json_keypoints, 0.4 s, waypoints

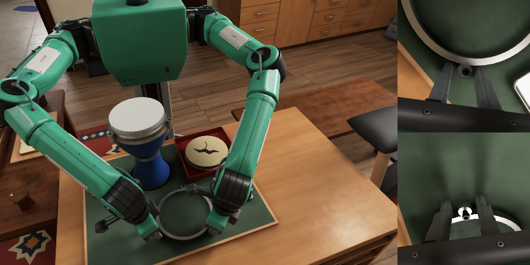R 704 -57 24, -7 21 -98, -94 -35 0, 32. L 732 117 26, -13 -16 -98, -77 64 0, 31. Base. Camera 1113 7 753, -72 14 -68, 23 97 -4
{"right": {"points": [713.1, -81.4, 141.2, 728.8, -47.6, 24.2, 679.7, -65.8, 24.0]}, "left": {"points": [748.2, 136.2, 142.9, 712.5, 133.2, 25.6, 751.8, 100.9, 25.5]}, "base": [0.0, 0.0, 0.000]}

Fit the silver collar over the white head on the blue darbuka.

{"right": {"points": [712.5, -81.8, 141.6, 713.3, -53.5, 24.5, 694.2, -60.6, 24.5]}, "left": {"points": [747.7, 135.6, 143.2, 724.2, 123.7, 25.7, 739.6, 111.0, 25.6]}, "base": [0.1, -0.1, 0.000]}
